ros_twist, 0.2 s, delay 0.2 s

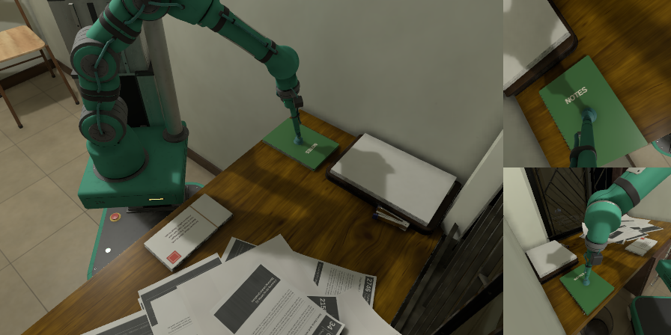R 16 580 7, 4 25 -97, 36 -91 -22, 0. Camera 873 355 833, -67 5 -74, 7 100 0

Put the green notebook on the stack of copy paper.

twist: {linear: {x: -0.002, y: -0.002, z: 0.113}, angular: {x: 0.00, y: 0.00, z: 0.00}}
gripper: {position: 0.000}
